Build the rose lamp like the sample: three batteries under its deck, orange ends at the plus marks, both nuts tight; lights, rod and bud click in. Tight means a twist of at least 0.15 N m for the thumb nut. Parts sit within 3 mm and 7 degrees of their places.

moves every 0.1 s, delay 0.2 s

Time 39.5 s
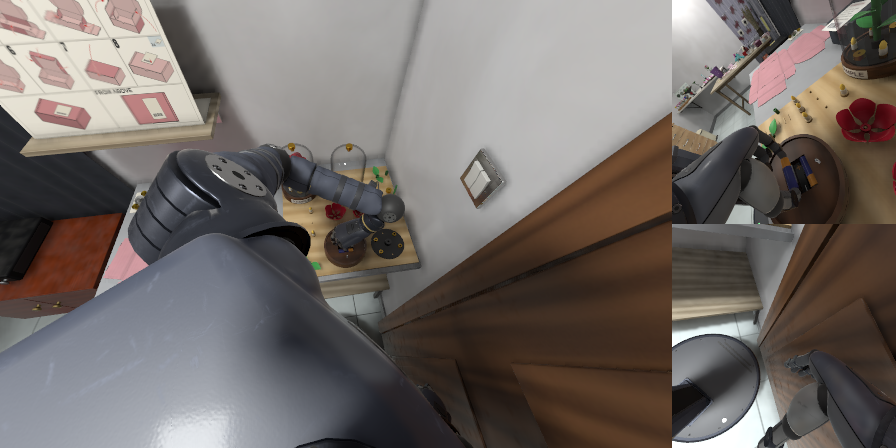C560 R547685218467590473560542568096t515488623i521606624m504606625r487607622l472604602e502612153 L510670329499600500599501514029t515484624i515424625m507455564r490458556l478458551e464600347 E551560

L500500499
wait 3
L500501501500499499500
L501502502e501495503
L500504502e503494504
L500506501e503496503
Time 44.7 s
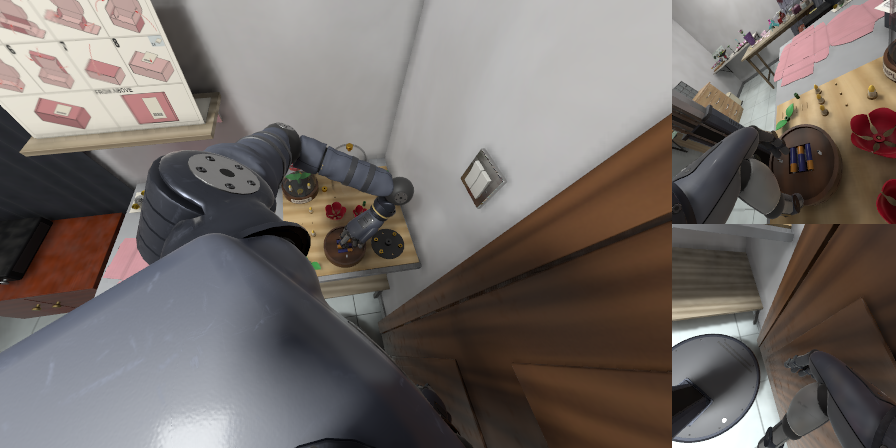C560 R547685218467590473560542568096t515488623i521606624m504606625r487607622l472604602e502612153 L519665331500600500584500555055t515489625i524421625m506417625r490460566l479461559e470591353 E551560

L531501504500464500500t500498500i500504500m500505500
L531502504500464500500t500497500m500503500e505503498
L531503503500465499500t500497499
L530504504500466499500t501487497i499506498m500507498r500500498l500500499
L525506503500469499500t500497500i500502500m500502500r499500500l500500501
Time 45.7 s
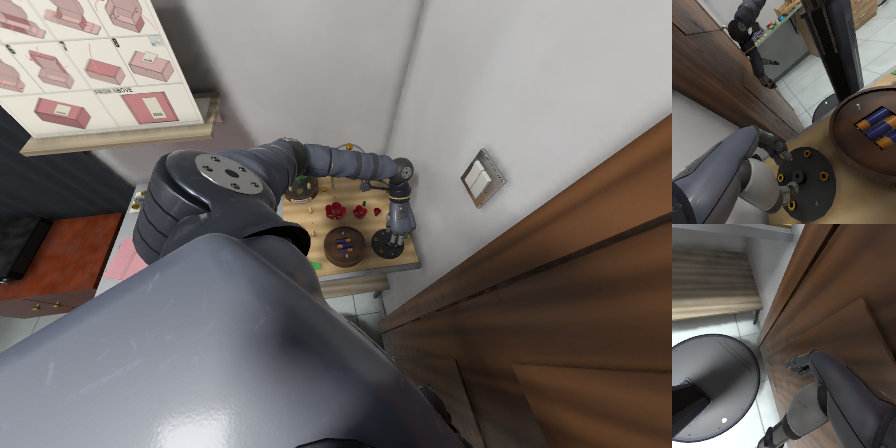C560 R547685218467590473560542568096t515488623i521606624m504606625r487607622l472604602e502612153 L548669334500600499483501599032t515476624i524430625m506430625r490460566l479461560e474597349 E551560

hold
L500500500
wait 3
L500505499
L500511499
L500515499
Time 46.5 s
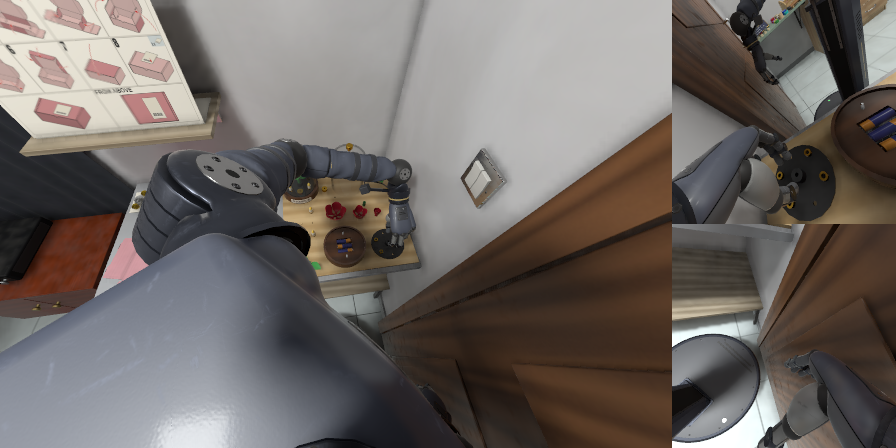C560 R547685218467590473560542568096t515488623i521606624m504606625r487607622l472604602e502612153 L548670334500600500480500598032t515477624i524430625m506430625r490460566l479461560e473598348 E551560

L500515499
L500513500500501500500
L500510500
L500507500
L500504500
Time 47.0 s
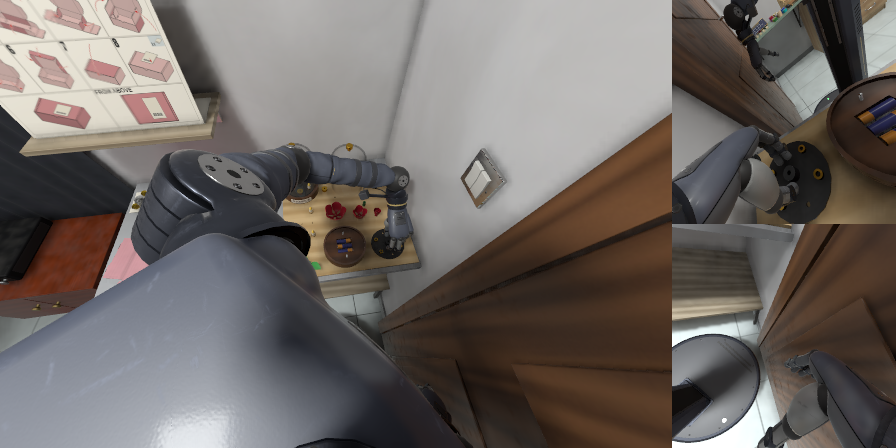C560 R547685218467590473560542568096t515488623i521606624m504606625r487607622l472604602e502612153 L548677334500600500481500598032t515477624i524430625m506430625r490460566l479461560e475601346 E551560

hold
hold
L500500500t500496500i500503500m500504500
Li500504500
Lt500496500m500504500
Lt500497500i500504500m500504500
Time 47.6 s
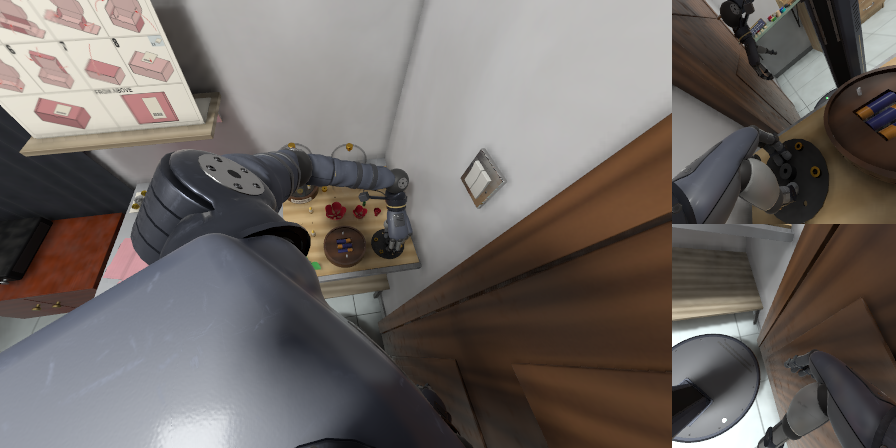C560 R547685218467590473560542568096t515488623i521606624m504606625r487607622l472604602e502612153 L548679334500600500481500598031t515476624i524430625m506430625r490460566l479461560e476602345 E551560

Lt500497500i500504500m500504500
Lt500497500i500504500m500504500
Lt500497500i500504500m500505500
Lt500497500i500504500m500504500
Lt500501500i500504500m500502500
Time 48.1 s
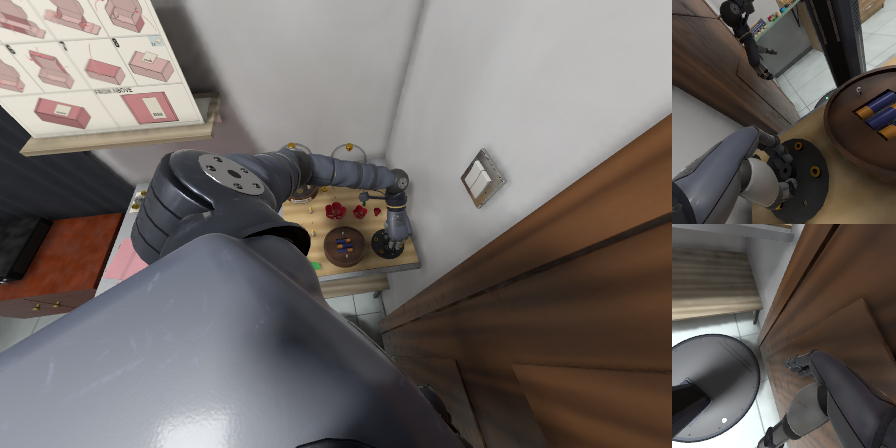C560 R547685218467590473560542568096t515488623i521606624m504606625r487607622l472604602e502612153 L548679334500600500481500598019t515471624i524437625m506437625r490460566l479461560e476602345 E551560

Lt500497499i500501499m500501499
Lt501491498i499503499m500503498r500500498l500500498
Lt501487497i499503499m500504498r500500497l501500497
Li499504499m500505498
Lt501489497i499506498m500506498r500500497l501499497
Lt501489497i499507498r500500497
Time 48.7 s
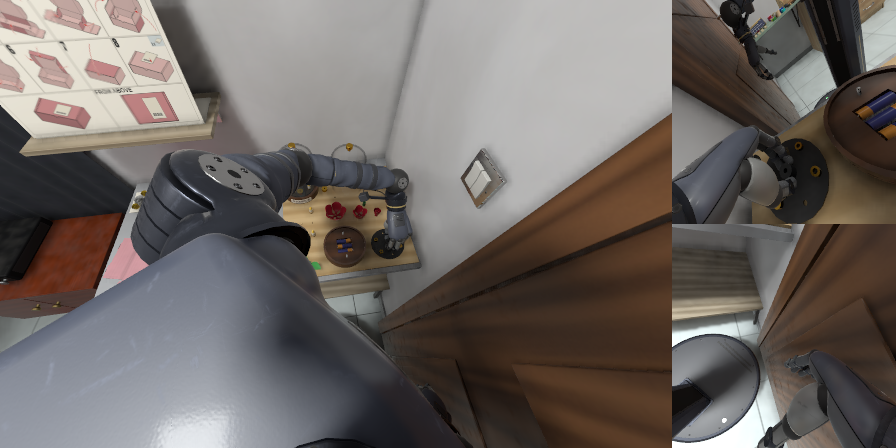C560 R547685218467590473560542568096t515488623i521606624m504606625r487607622l472604602e502612153 L548679334500600500481500598015t515469624i524438625m506439625r490460565l479461558e476602345 E551560

Lr500500497l500500498
Lt501488497m499506498r500500497l500500498
L500499500i499507498l500500498
L500495499500497500500t501487496r500499497l500499498
L500489500500494500500l500499498
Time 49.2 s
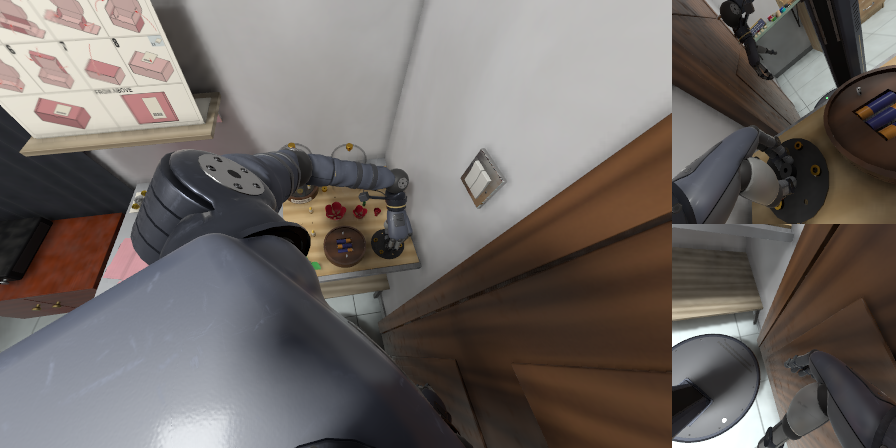C560 R547685218467590473560542568096t515488623i521606624m504606625r487607622l472604602e502612153 L548679334500600500481500598014t515468624i524439625m507440625r490460560l479460555e476602345 E551560

L499485500500486500500
L498483500500477500500m500506497r499499499l500499498e473491507
L497481499500470499500e465488507
L495479499500466499500e461486505
L492479499500464500500r500499499e460484504
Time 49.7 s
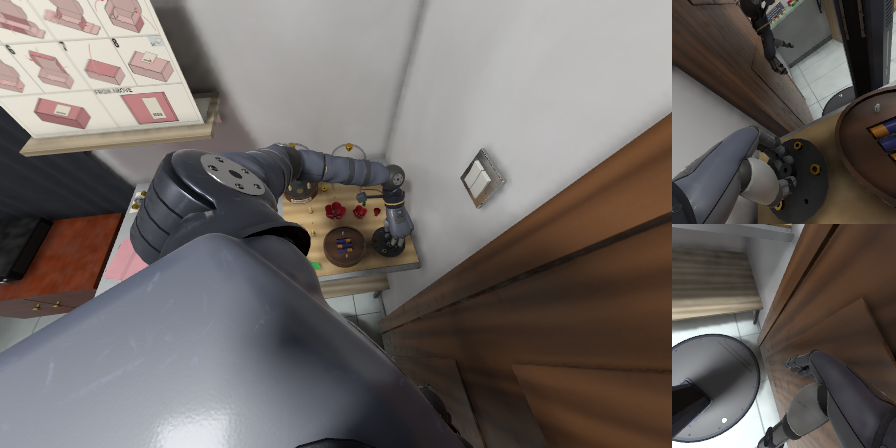C560 R547685218466590473560542568096t515488623i521606624m504606625r487607622l472604602e502612153 L547673334500600500461500592014t515468624i524439625m506440625r490459557l479459552e468599347 E551560

L490480499499463500500
L487482498499464500500
L485485498500465500500
L483488497500465500500e466496489
L481490496499464500500e467503483
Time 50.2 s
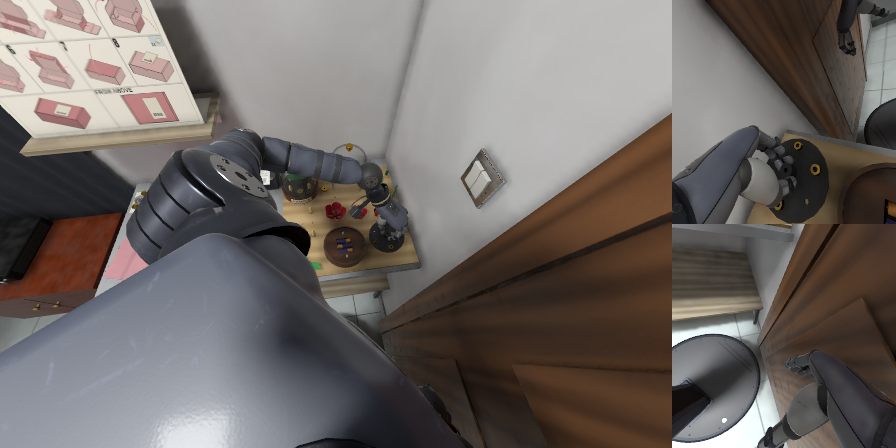C560 R547685218467590473560542568096t515488623i521606624m504606625r487607622l472604602e502612153 L543663333500600500412500548014t515468624i524439625m506440625r490458556l478458551e448590349 E551560

L478494497499463500500
L478496498500463500500
L479499498500463500500
L479501498500463500500
L479503498501463501500
